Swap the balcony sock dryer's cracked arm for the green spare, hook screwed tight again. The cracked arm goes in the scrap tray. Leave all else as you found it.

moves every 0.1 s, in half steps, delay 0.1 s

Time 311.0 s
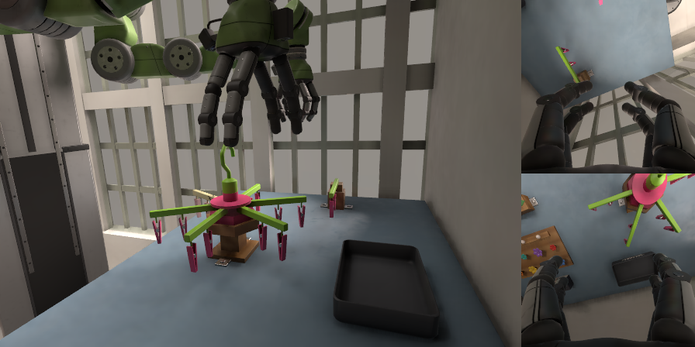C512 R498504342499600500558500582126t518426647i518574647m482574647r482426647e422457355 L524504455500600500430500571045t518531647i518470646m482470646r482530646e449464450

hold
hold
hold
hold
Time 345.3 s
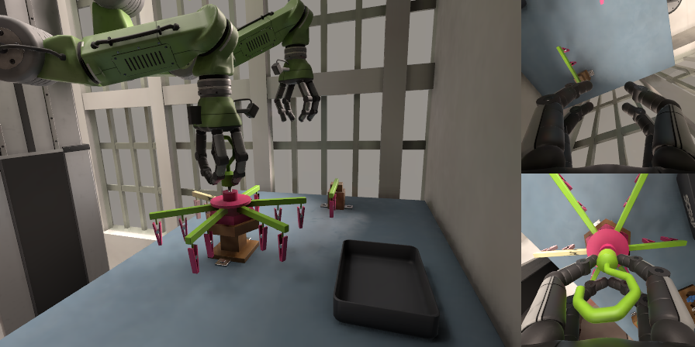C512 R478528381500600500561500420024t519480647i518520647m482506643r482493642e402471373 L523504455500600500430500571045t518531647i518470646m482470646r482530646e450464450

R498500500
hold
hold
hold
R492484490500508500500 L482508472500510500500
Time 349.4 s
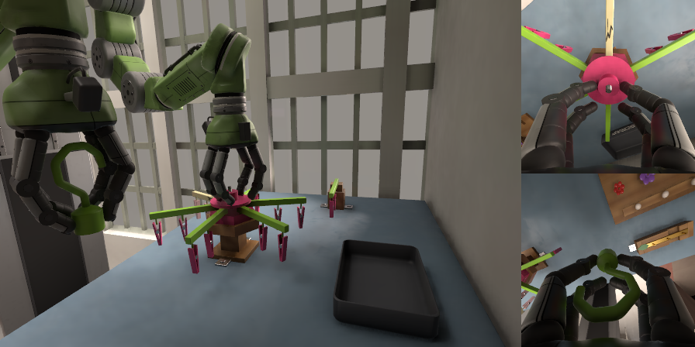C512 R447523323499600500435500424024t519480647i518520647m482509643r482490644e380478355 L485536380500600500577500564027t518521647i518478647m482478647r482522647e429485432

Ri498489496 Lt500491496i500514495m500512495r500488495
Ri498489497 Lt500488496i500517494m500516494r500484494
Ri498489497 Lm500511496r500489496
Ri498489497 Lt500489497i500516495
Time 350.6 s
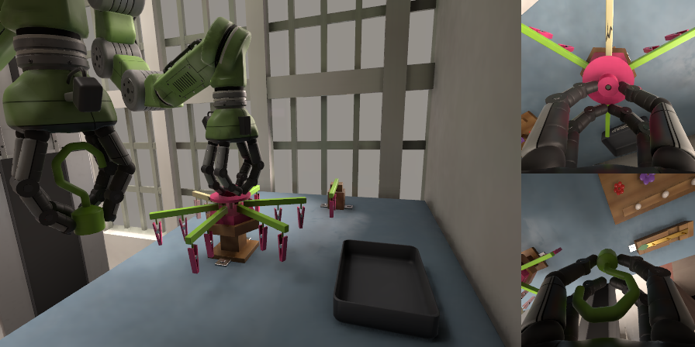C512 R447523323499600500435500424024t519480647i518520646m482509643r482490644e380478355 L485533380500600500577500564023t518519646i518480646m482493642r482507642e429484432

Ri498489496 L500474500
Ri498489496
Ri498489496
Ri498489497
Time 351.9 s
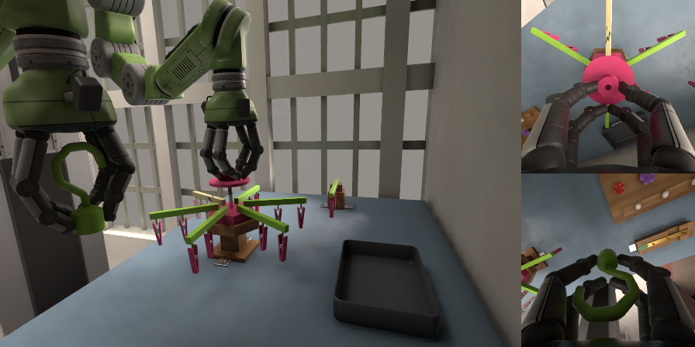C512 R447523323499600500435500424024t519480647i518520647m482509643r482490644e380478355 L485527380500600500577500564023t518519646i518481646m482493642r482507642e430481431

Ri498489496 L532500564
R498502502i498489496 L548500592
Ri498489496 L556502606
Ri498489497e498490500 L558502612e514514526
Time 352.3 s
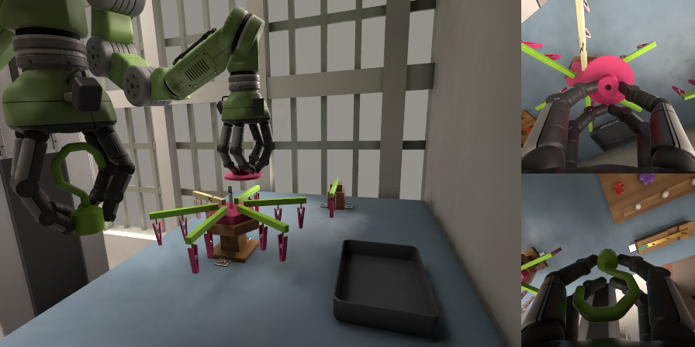C512 R447524323499600500435500424024t519480647i518520647m482509643r482490644e380478355 L493526394500600499577501564023t518519646i518480646m482493642r482507642e430481435

Ri498489497 L558502614
Ri498489497 L560500612
Ri498489496 L556502606
Ri497489496 L548510592
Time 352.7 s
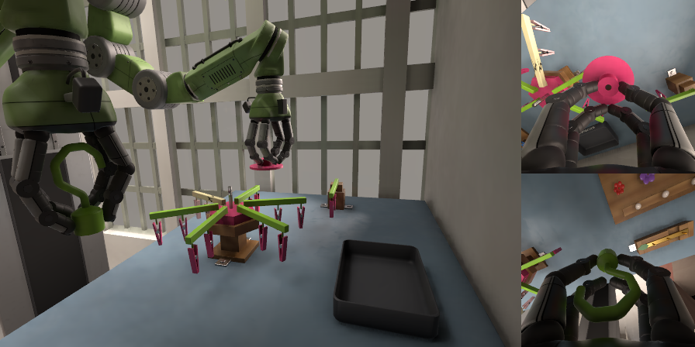C512 R447524323499600500435500424024t519480647i518520647m482509643r482490644e380477355 L505527417499600499577501564023t518519646i518481646m482493642r482507642e434483440

Ri497489496 L538518574
Ri497489497 L528534554
Ri497489497 L518552538
Ri497489497 L510574522
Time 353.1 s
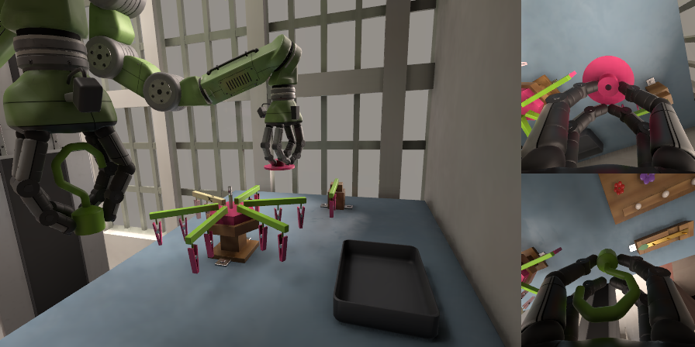C512 R447524323499600500435500424024t519480647i518520647m482509643r482490644e380477355 L513532431499600499577501564023t518519646i518481646m482493642r482507642e439485444

Ri497489496 L504590510
Ri497489496 L500604502
Ri497489496 L498608500
Ri497489497 L498588498
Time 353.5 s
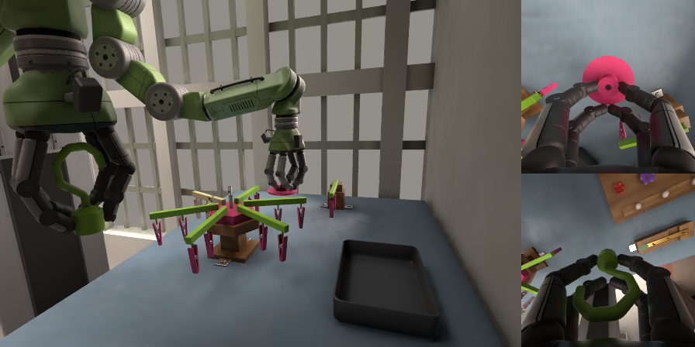C512 R447524323499600500435500424024t519480647i518520647m482509643r482490644e380477355 L514551434499600500577501564023t518519646i518481646m482493642r482507642e438491444

Ri497489497 L498558498
Ri497489497 L498536498
Ri497489496 L498524500
Ri497489496 L498514500
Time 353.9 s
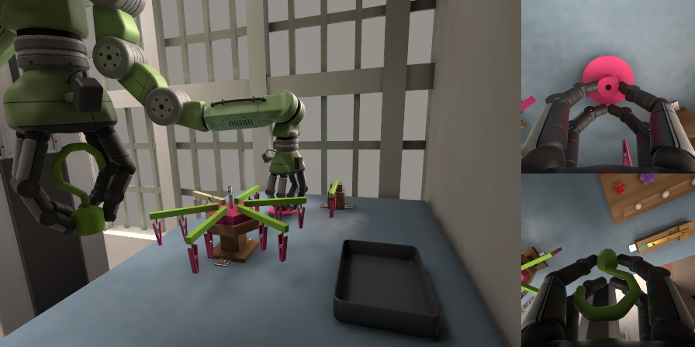C512 R447524323499600500435500424024t519480647i518520647m482509643r482490644e380477355 L514562433499600500577501564023t518519646i518481646m482493642r482507642e438494444

Ri497489496
Ri497489497
Ri497489497
Ri497489497 Lt500491497i500512496r500498500
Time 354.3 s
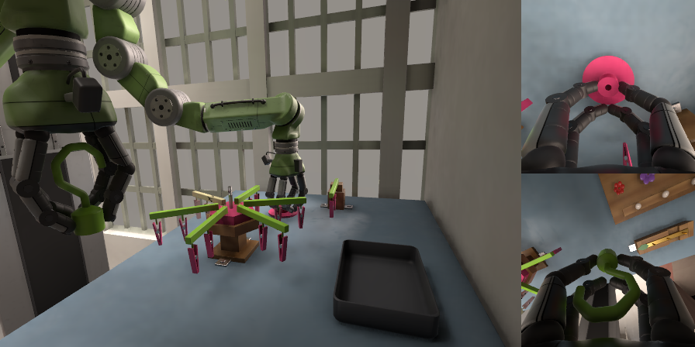C512 R447524323499600500435500424024t519480647i518520647m482509643r482490644e380477355 L514563433500600500577500564023t518519646i518481646m482493642r482507642e438494444

Ri497489496 Lt500497499i500504499m500501500r500499500
Ri497489496 L498500500t500501500i500499500m500499500r500501500
Ri497489496 Lt500501500i500499500
Ri497489497 Lt500502500i500498500m500498500r500502500
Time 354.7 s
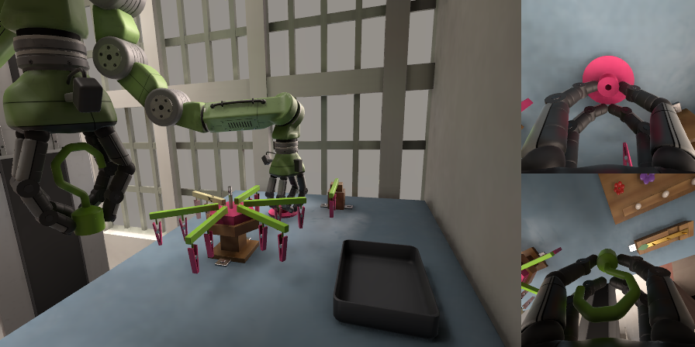C512 R447524323499600500435500424024t519480647i518520647m482509643r482490644e380477355 L514563433500600500577500564026t518521647i518479647m482492642r482508642e438494444

Ri497489497 Lt500502500i500498500m500497500r500503500
Ri497489497 Lt500506500i500495500m500491501r500509501
Ri497489496 Li500495500m500486503r500513503
Ri497489496 L498496500t500503500m500486504r500513504
Ri497489496 L498466500m500490503r500510503
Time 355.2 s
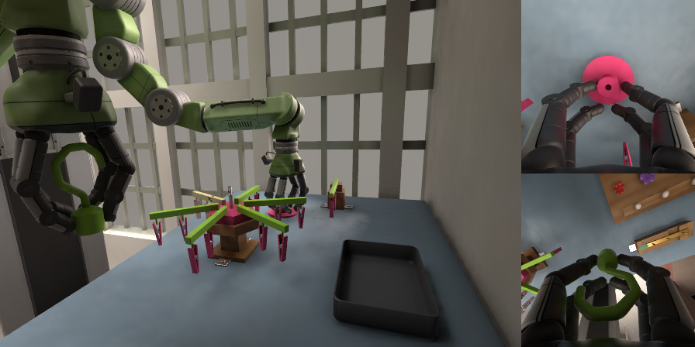C512 R447524323499600500435500424024t519480647i518520647m482509643r482490644e380477355 L514563433500600500577500564035t518526647i518475647m482485643r482515643e438494444

Ri497489497 L498432500m500494502r500506502
Ri497489497 L498406498r500504501
Ri497489497 L496402496m500498500
Ri497489496 L492410492
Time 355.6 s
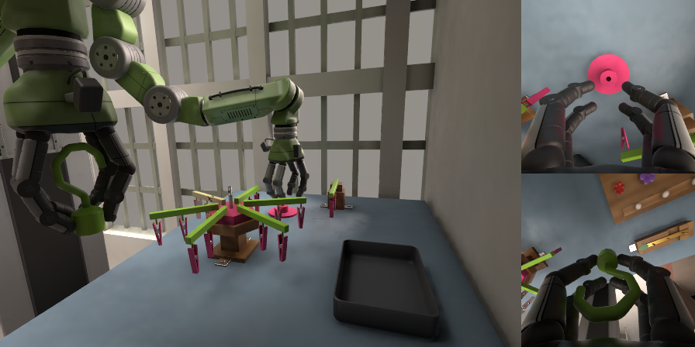C512 R447524323499600500435500424024t519480647i518520647m482509643r482490644e380477355 L514551433500600500577500564038t518527647i518473647m482474647r482525647e437492444

Ri497489496 L484426484
Ri497489496 L476448474
Ri497489497 L466466464
Ri497489497 L448484448
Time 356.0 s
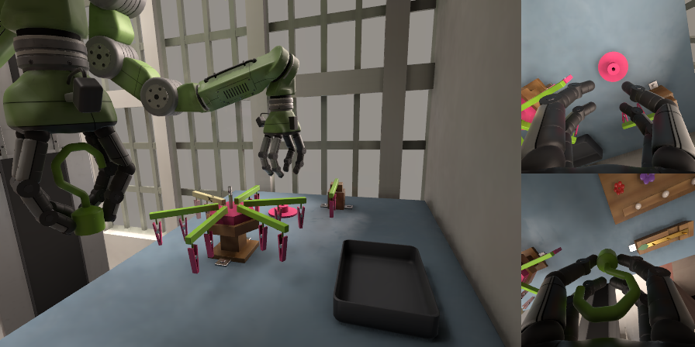C512 R447524323499600500435500424024t519480647i518520647m482509643r482490644e380477355 L511535430501600500577500564038t518527647i518473647m482473646r482526647e436488444

Ri497489497 L432494432e456506494
Ri496489496 L416500422
Ri496489496 L402502420
Ri496489496 L390502422
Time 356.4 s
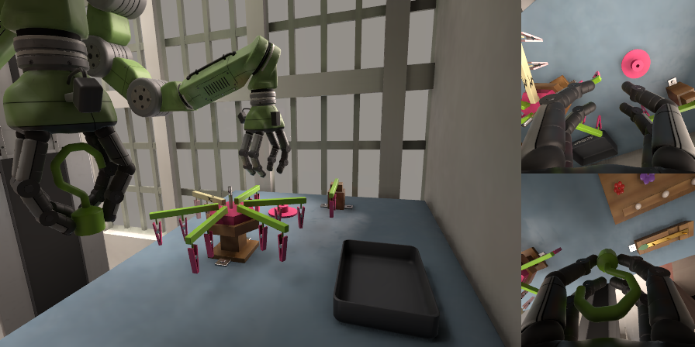C512 R447524323499600500435500424024t519480647i518520647m482509643r482490644e380477355 L498533417501600500577499564038t518527647i518473647m482473646r482526647e427488442

Ri496489497 L386504428
Ri496489497 L396510440
Ri496489497 L414520454
Ri496489496 L448534474
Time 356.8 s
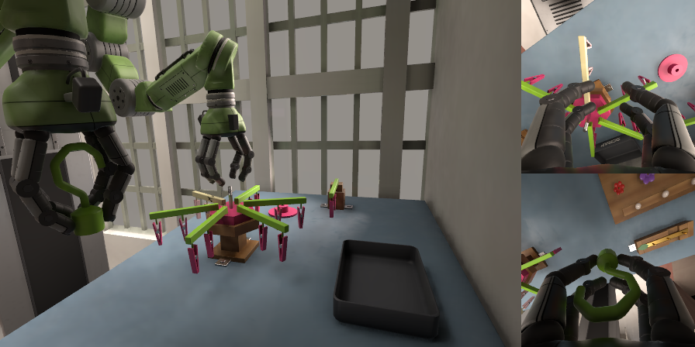C512 R447523323499600500435500424024t519480647i518520647m482509643r482490644e380477355 L476533402501600501577499564038t518527647i518473647m482473646r482526647e414487446

Ri496489496 L476544488
Ri496489496 L494542496
Ri496489497 L498532500
Ri496489497 L498518502
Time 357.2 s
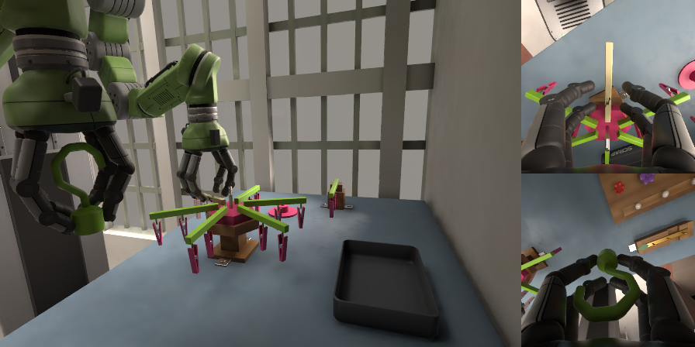C512 R447524323499600500435500424024t519480647i518520647m482509643r482490644e380477355 L469541399500600500577500564038t518527647i518473647m482473646r482526647e411489448

Ri496489497
Ri496489496
Ri496489496
Ri496489496 L500502500t500497500i500503500m500502500r500497500
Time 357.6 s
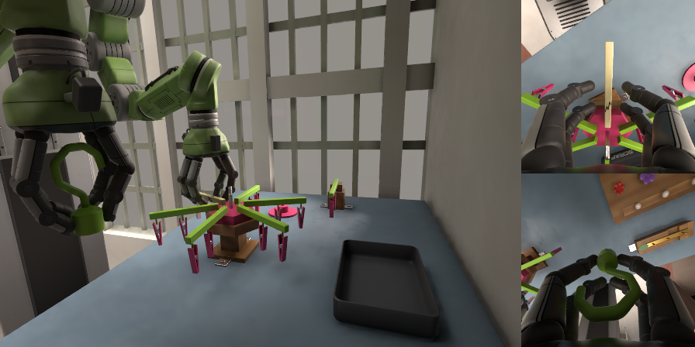C512 R447524323499600500435500424024t519480647i518520647m482509643r482490644e380477355 L469543399500600500577500564038t518527647i518473647m482473646r482526647e411490448

Ri496489497 Lt500495500i500505500m500505500r500495500
Ri496489497 L502502500500498500500t500495500i500505500r500495500
Ri496489497 L502502500t500495500i500505500m500505500r500495500
Ri496489496 Lt500495500i500505500m500505500r500495500
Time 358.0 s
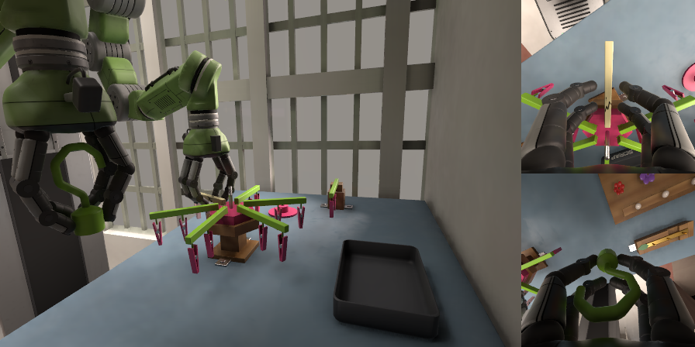C512 R447524323499600500435500424024t519480647i518520647m482509643r482490644e380477355 L469543399500600500576500565030t518522647i518477647m482477646r482523647e411490448

Ri496489496 Lt500495500i500505500m500505500r500495500
Ri496489496 Lt500495500i500505500m500505500r500495500
Ri496489497 Lt500495500i500505500m500505500r500495500
Ri496489497 Lt500495500i500505500m500505500r500495500
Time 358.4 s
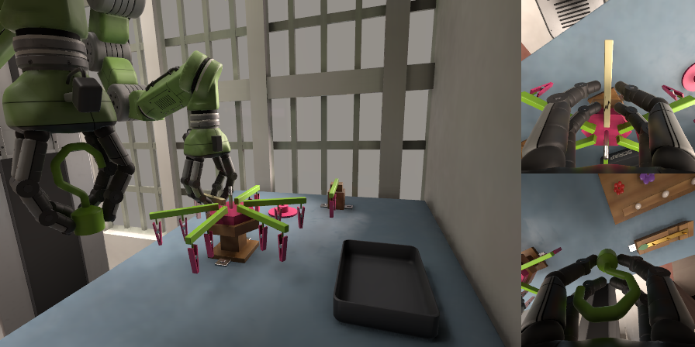C512 R447524323499600500435500424024t519480647i518520647m482509643r482490644e380477355 L470543399500600500576500565018t518516647i518482647m482482646r482517647e411490448

Ri496489497 Lt500495500i500505500m500505500r500495500
Ri496489496 Lt500495500i500505500m500505500r500495500
Ri496489496 Lt500495500i500505500m500505500r500495500
Ri496489496 Lt500500499i500500499m500499500r500497500
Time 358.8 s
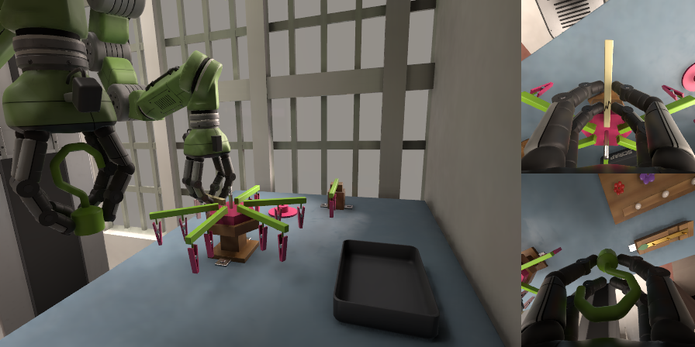C512 R447524323499600500435500424024t519480647i518520647m482509643r482490644e380477355 L469543398500600500576500565008t518511647i518487647m482487647r482512647e411490448

Ri496489497 Lt500495497i500509496m500508496r500492496
Ri496489497 Lt500489495i500516493m500516493r500485493
Ri496489497 Lt500485493i500521490m500521490r500481490
Ri496489496 L498500500t500486494
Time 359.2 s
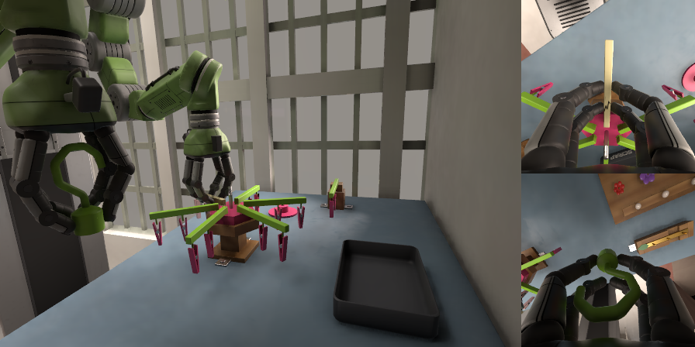C512 R447524323499600500435500424024t519480647i518520647m482509643r482490644e380477355 L470543399500600500576500565005t518510646i518488646m482488646r482510647e411490448

Ri496489496 L498494500
Ri496489496 L498488500
Ri496489496 L500482500
Ri496489497 L500480500
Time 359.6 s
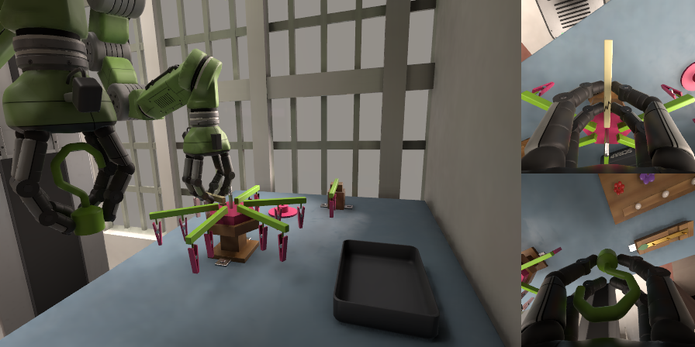C512 R447524323499600500435500424024t519480647i518520647m482509643r482490644e380477355 L469542398500600500576500565004t518509646i518489646m482489646r482509646e411490448

Ri495489497 L500478500
Ri495489497 L498480500
Ri495489496 L498486502
Ri495489496
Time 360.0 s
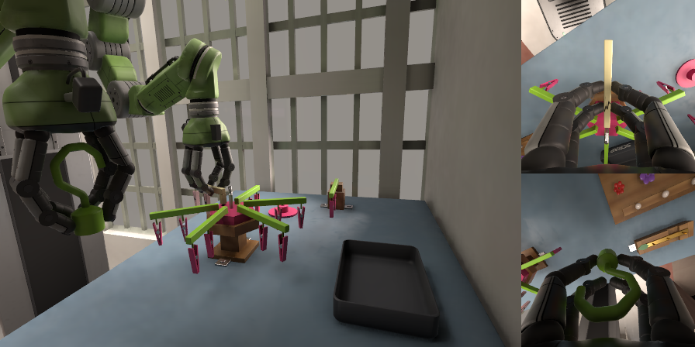C512 R447524323499600500435500424024t519480647i518520647m482509643r482490644e380477355 L470537398500600500576500565004t518509646i518489646m482489646r482509646e412488448

Ri495489496
Ri495489497 L500502500
Ri495489497 L500496500
Ri495489497 L498466500
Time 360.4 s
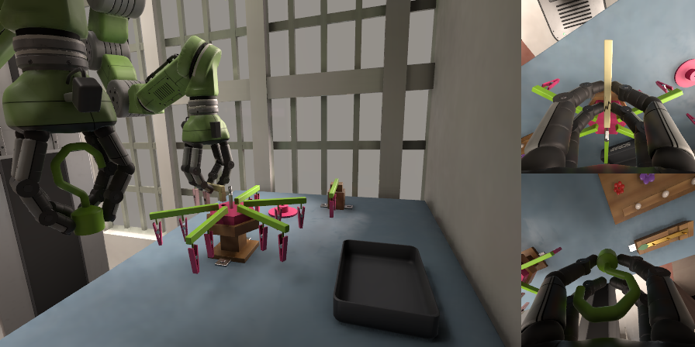C512 R447524323499600500435500424024t519480647i518520647m482509643r482490644e380477355 L469536398500600500576500565004t518509646i518489646m482489646r482509646e412488448

Ri495489496 L498432500500498500500
Ri495489496 L500412498498490498500
Ri495489496 L508414494498478496500
Ri495489497 L532438478498468494500
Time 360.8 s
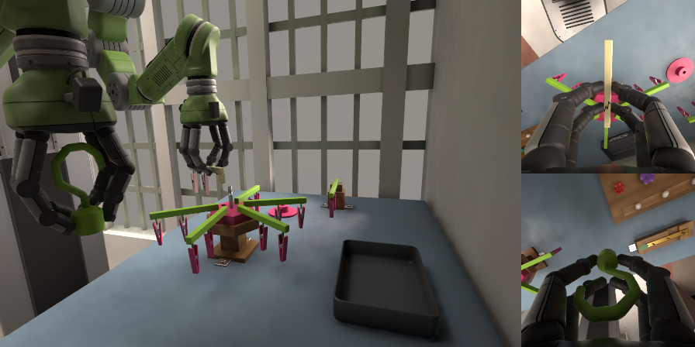C512 R447524323499600500435500424024t519480647i518520647m482509643r482490644e380477355 L470524398501600499574500567004t518509646i518489646m482489646r482509646e413482447

Ri495489497 L558462460496460494500e548480458
Ri495489497 L582484442494446492500e564494446
Ri495489496 L598496432492434488500
Ri495489496 L604500428488424486500
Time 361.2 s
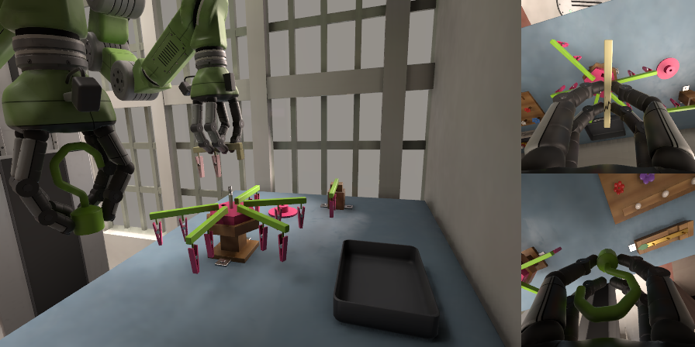C512 R447523323500600500435500424024t519480647i518520647m482509643r482490644e380478355 L480515391506600498552499586004t518509646i518489646m482489646r482509646e421477440

Ri495489496 L604500426482418486500
Ri495489497 L604500426478414486500
Ri495489497 L604500426476412484500
Ri495489497 L604500426474412484500
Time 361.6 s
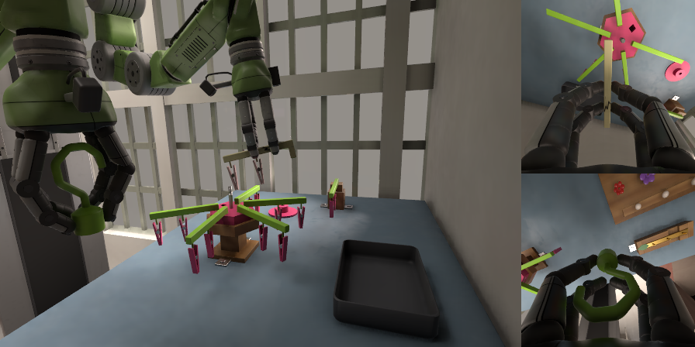C512 R447524323500600500435500424024t519480647i518520647m482509643r482490644e380478355 L502515375516599494498506600004t518509646i518489646m482489646r482509646e436475427

Ri495489496 L602502428472414486500
Ri495489496 L598504432470422488500
Ri495489496 L590510438472432490500
Ri495489497 L572524450476446492500
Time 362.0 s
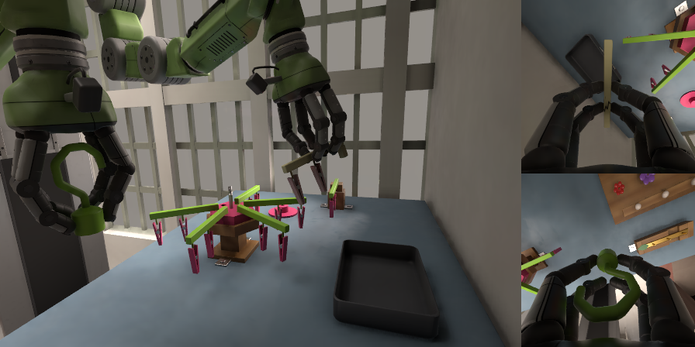C512 R447524323500600500435500424024t519480647i518520647m482509643r482490644e380478355 L524515360528596490443524579004t518509646i518489646m482489646r482509646e449469416

Ri495489497 L554540462478456492500
Ri495489497 L536564474480460492500
Ri495489496 L522580484482462494500
Ri495489496 L508598494484468494500
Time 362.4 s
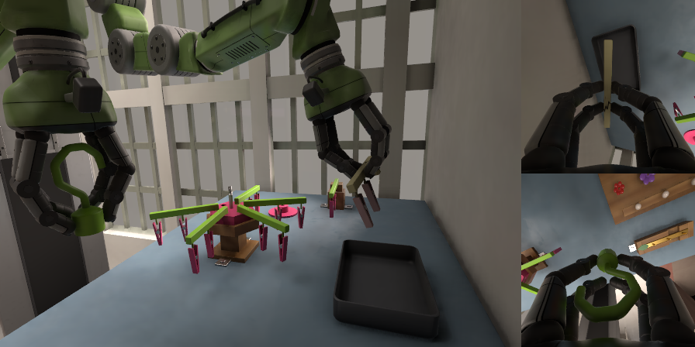C512 R447524323499600500435500424024t519480647i518520647m482509643r482490644e380478355 L537523351535593488421536550004t518509646i518489646m482489646r482509646e456467410

Ri495489496 L502602500486476496500
Ri495489496 L498570502490486496500
Ri495489497 L498528502
Ri495489497
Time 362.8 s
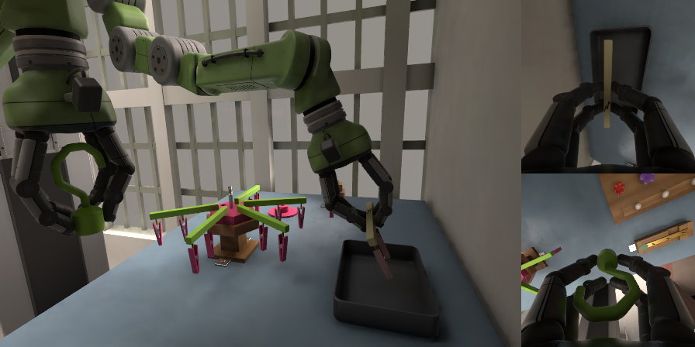C512 R447524323499600500435500424024t519480647i518520647m482509643r482490644e380478355 L538540350539591487415541531004t518509646i518489646m482489646r482509646e456473409

Ri495489497
Ri495489496 L500504502
Ri495489496 L500526502
Ri495489496 L502548500500502500500
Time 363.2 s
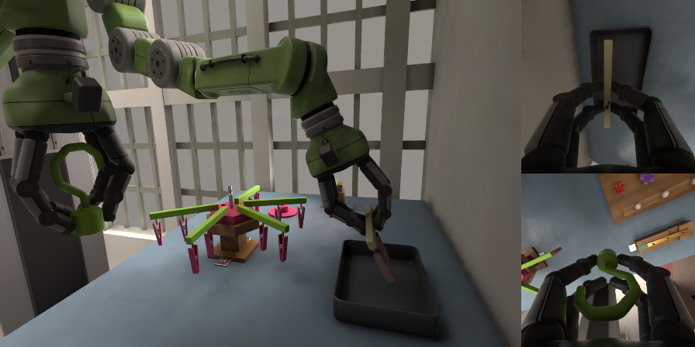C512 R447524323499600500435500424024t519480647i518520647m482509643r482490644e380478355 L538541351540591486415542531004t518509646i518489646m482489646r482509646e455474410

Ri495489497 L500552500
Ri495489497 L500540500
Ri495489497 L498530502
Ri495489496 L498522502
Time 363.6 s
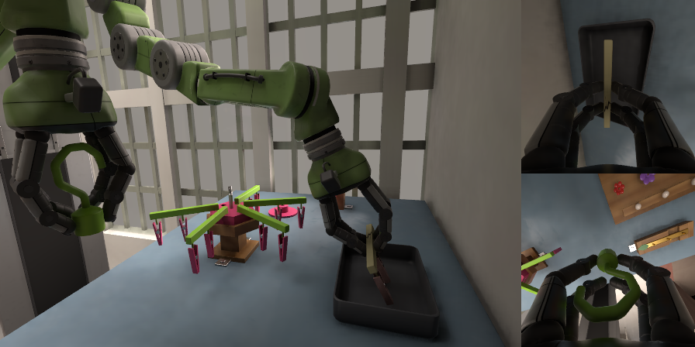C512 R447524323499600500435500424024t519480647i518520647m482509643r482490644e380478355 L538550350540591486415542532004t518509646i518489646m482489646r482509646e457474408

Ri495489496 L498512502
Ri495489496
Ri495489496
Ri495489497
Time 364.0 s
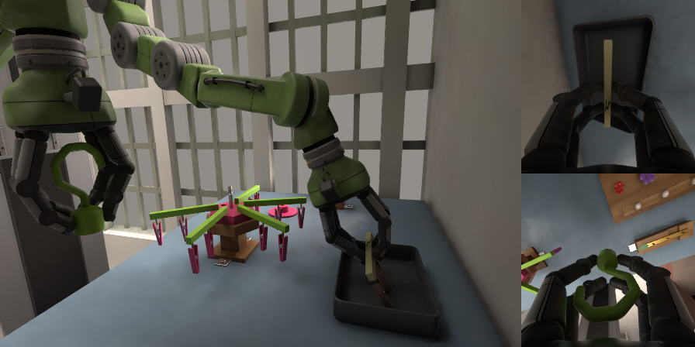C512 R447523323500600500435500424024t519480647i518520647m482509643r482490644e380478355 L538553351540591485415542532004t518509646i518489646m482489646r482510646e457475408

Ri495489497 Lt500490496i500515494m500515494r500485493
Ri495489497 Lt500497498i500505498m500505498r500495498
Ri495489496 Lt500501500i500499500m500499500r500501500
Ri495489496 Lt500501500i500499500m500499500r500501500
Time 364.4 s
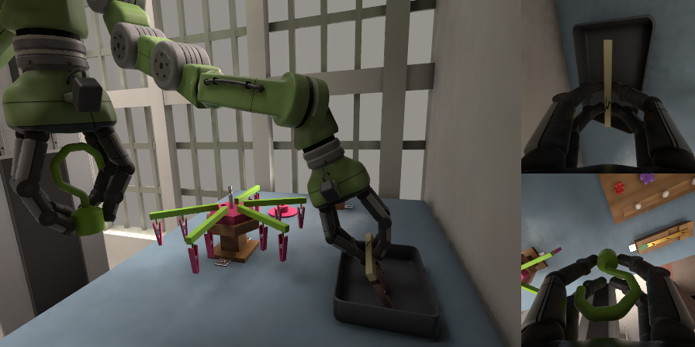C512 R447524323499600500435500424024t519480647i518520647m482509643r482490644e380478355 L538553351540591485415542532006t518510646i518488646m482489646r482511647e457475408

Ri495489496 Lt500502500i500498500m500498500r500501500
Ri495489497 Lt500502500i500498500m500498500r500502500
Ri495489497 Lt500506500i500495500m500494500r500506500
Ri495489497 Lt500509500i500492500m500492500r500508499
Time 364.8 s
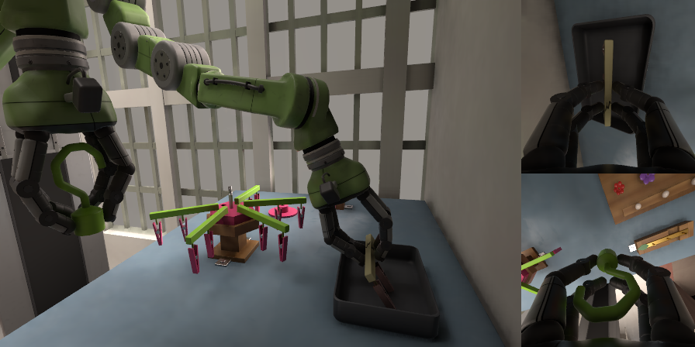C512 R447524323499600500435500424024t519480647i518520647m482509643r482490644e380478355 L538553350540591485415542532011t518513647i518485646m482486647r482513647e457475408

Ri495489496 L498494500i500494500m500494500
Ri495489496 L498468500i500497500
Ri495489496 L500440504500500502500r500502500
Ri495489497 L500430514502500504500
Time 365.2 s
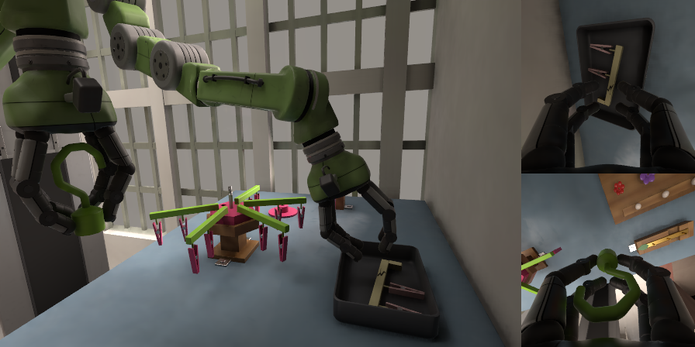C512 R447524323499600500435500424024t519480647i518520647m482509643r482490644e380478355 L538549350540591485415542532025t518521647i518479646m482479647r482520646e457475409

Ri495489497 L502438530502500506500
Ri495489497 L504458554504500508500
Ri495489496 L506476576504500510500
Ri495489496 L508490600506500514500
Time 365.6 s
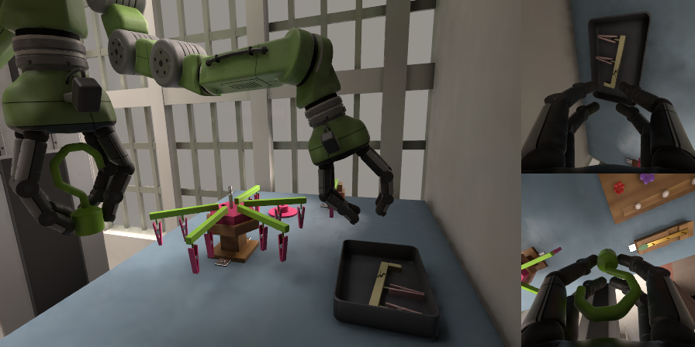C512 R447524323499600500435500424024t519480647i518520647m482509643r482490644e380478355 L539537358536592487414538532026t518521646i518479646m482479647r482520646e456473413

Ri495489496 L510498618506500518500
Ri495489496 L512502626508500520500
Ri495489497 L512502628508498520500
Ri495489497 L510502626508498520500
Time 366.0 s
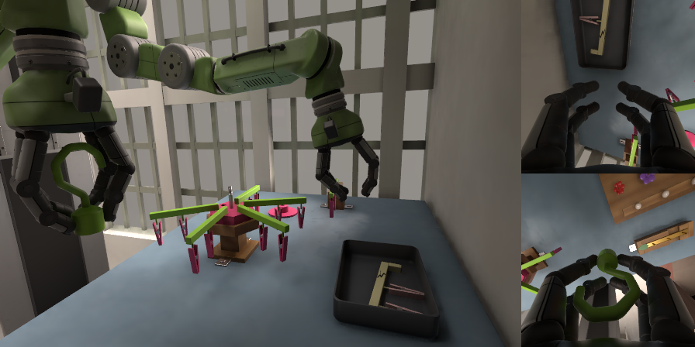C512 R447524323499600500435500424024t519480647i518520647m482509643r482490644e380478355 L541536382525596491410527534026t518521646i518479646m482479647r482520646e457473423

Ri495489497 L510502626508500522500
Ri495489496 L512500626508500520500
Ri495489496 L512500626508500520500
Ri495489496 L508504624508500518500
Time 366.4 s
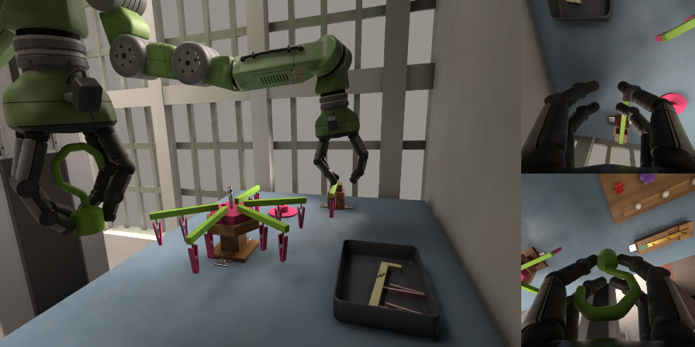C512 R447524323499600500435500424024t519480647i518520647m482509643r482490644e380478355 L543537407511599495407512534026t518521646i518479646m482479647r482520646e462471432

Ri495489497 L510504620506498514500
Ri495489497 L506516598506498510500
Ri495489497 L504528570504500508500
Ri495489496 L500542536
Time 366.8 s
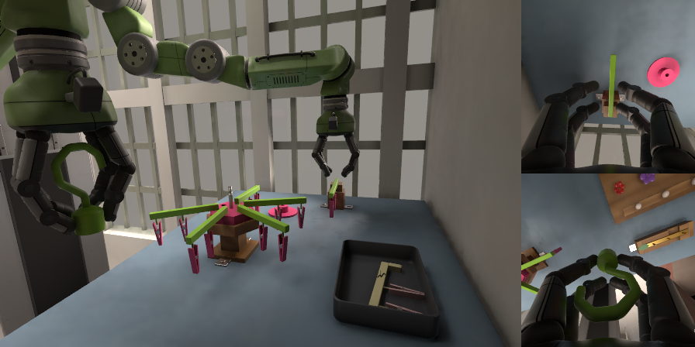C512 R447523323499600500435500424024t519480647i518520647m482509643r482490644e380478355 L545539430502600499406502534026t518521646i518479646m482479647r482520646e467468440

Ri495489496 L500546512
Ri495489496 L498542500
Ri495489496 L498530498
Ri495489497 L496518500
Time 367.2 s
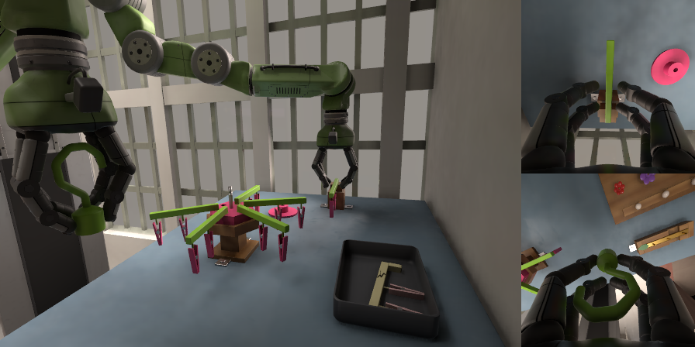C512 R447524323499600500435500424024t519480647i518520647m482509643r482490644e380478355 L545547433500600500406500534026t518521646i518479646m482479647r482520646e470470442

Ri495489497 L498506500
Ri495489497
Ri495489496
Ri495489496
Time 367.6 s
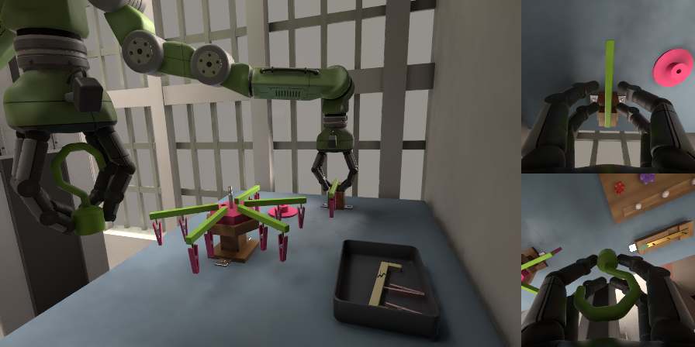C512 R447524323499600500435500424024t519480647i518520647m482509643r482490644e380478355 L545549433500600500406500534026t518521646i518479646m482479647r482520646e470471442

Ri495489496
Ri495489497
Ri495489497 L498498500
Ri495489497
